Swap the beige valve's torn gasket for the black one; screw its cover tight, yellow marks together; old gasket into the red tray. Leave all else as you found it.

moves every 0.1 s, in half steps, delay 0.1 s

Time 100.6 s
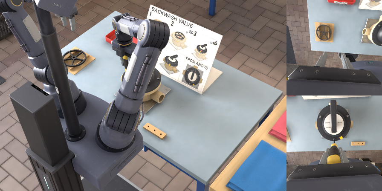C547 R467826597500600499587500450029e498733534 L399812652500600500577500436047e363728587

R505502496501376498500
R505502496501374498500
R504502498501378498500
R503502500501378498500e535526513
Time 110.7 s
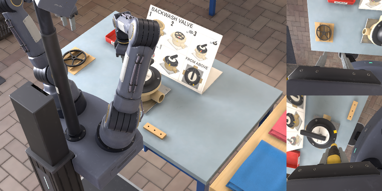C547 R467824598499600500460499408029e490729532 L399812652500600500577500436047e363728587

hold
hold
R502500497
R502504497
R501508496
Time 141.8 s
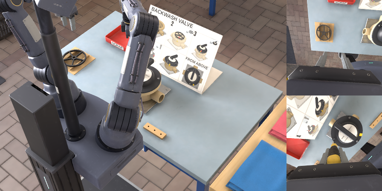C547 R472826632500600499500499400029e490744560 L399812652500600500577500436047e363728587

R505504494500376500500
R505504494500374500500
R504504495500374500500
R505504496500376500500
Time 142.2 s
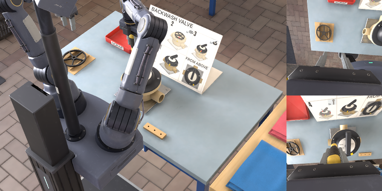C547 R473826632500600500584500446029e497747560 L399812652500600500577500436047e363728587

R505504496500376500500e533524506
R504504498501376498500
R506504499501376498500
R506502499501378498500
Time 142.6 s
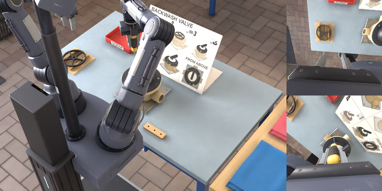C547 R473826632500600500595500532029e503751561 L399812652500600500577500436047e363728587

R504502501500376500500e527528507
R504502501501376498500
R503502500503376500500
R502502501503378500500
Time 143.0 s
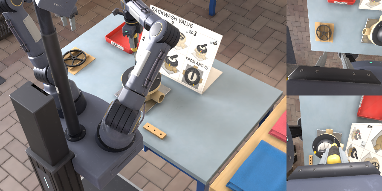C547 R474826632500600499534501594029e507756562 L399812652500600500577500436047e363728587

R502502501503376500500e520530510
R500502503502374501500
R502502501502378501500
R499502502503376500500
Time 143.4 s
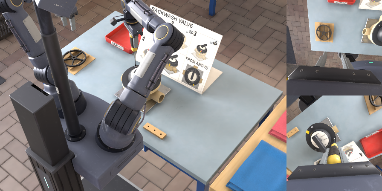C547 R474826633500600499448500585029e511762564 L399812652500600500577500436047e363728587

R498502499503386500500e516528509
R498502499502426501500
R501502498502470501500
hold
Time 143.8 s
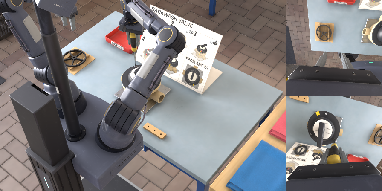C547 R473826633500600499407500536029e513766566 L399812652500600500577500436047e363728587

hold
R501494498
R501488498503508500500
R501488498503548500500
R501494496500594500500
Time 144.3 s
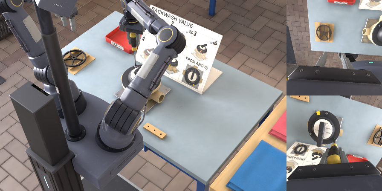C547 R474825633500600500407500538029e514766565 L399812652500600500577500436047e363728587

R502496494500618500500
R502496494500620500500e487478493
R502498494500622500500
R501498496500622500500
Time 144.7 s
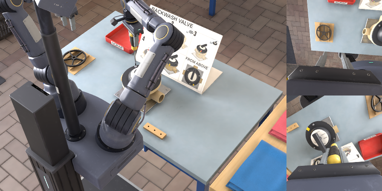C547 R474824633500600501459499591029e511761563 L399812652500600500577500436047e363728587

R501496496500622500500
R500496493500624500500e483478493
R499498494500620500500
R499500494500622500500
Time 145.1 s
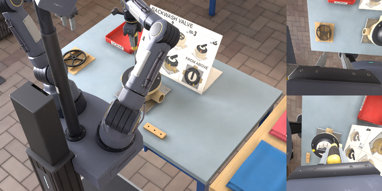C547 R474824632500600500546500589029e507755562 L399812652500600500577500436047e363728587

R498498496500624500500
R498498496500624500500e478480496
R498496496500620500500
R498498496500624500500
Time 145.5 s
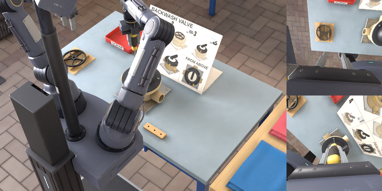C547 R474824632500600500598500520029e502751560 L399812652500600500577500436047e363728587

R498498496500622500500
R497498498500624500500e475486497
R498498499500622500500
R498498499501622498500
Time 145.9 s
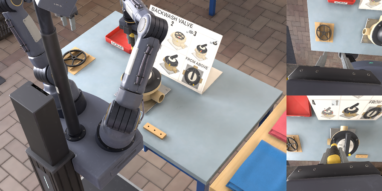C547 R473824632500600499577499436029e496747560 L398812652500600500577500436047e363728587

R497496500501622498500
R498498499500624500500
R502498501500622500500e476490500
R502498501500614500500
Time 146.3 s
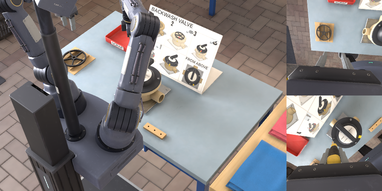C547 R472824632500600499498499400029e490743559 L398812652500600500577500436047e363728587

R501498498501574498500
hold
R501498496500504500500
hold
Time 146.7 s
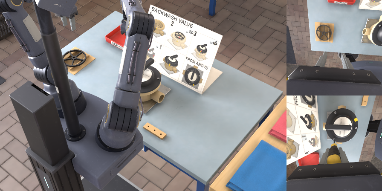C547 R473824633500600499446500416029e486742559 L399812652500600500577500436047e363728587

hold
R500502497
R498504496
R500508497
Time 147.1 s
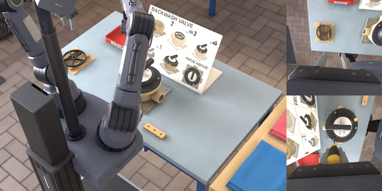C547 R473824633500600499446499416029e486742559 L399812652500600500577500436047e363728587

R500510497502492501500
R501506496502450501500
R499504494500406500500
R500504493500382500500e535518503
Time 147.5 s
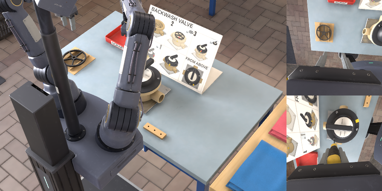C547 R473826633500600500458500409029e487743559 L399812652500600500577500436047e363728587

R502504494500376500500
R504504495499376502500
R504504495499376502500
R504504495500374500500
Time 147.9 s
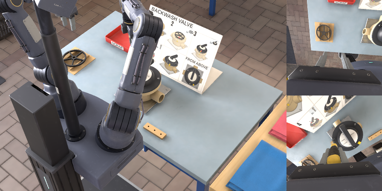C547 R472826632500600500532500405029e494746560 L399812652500600500577500436047e363728587

R504504495500374500500
R505504496500378500500e534522505
R505504496500376500500
R505504496500378500500
